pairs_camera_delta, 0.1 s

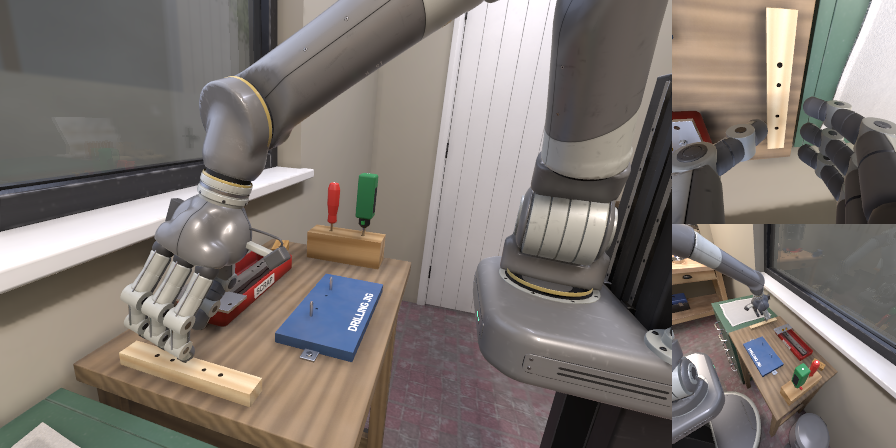R -198 131 449, -35 92 20, -28 11 -95, 36, tips 0 -30 175, 30 29 178, 0 28 178, -30 29 178. Camera 1200, 5 -95 -29

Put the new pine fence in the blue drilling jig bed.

position x=-1 y=+11 z=+2 rotation rx=+0.2 ry=+1.0 rz=-5.0 grip=+8 thumb thumb_x=+0 thumb_y=-4 thumb_z=+0 index index_x=+0 index_y=+4 index_z=+0 middle middle_x=+0 middle_y=+4 middle_z=+0 ring ring_x=+0 ring_y=+4 ring_z=+0
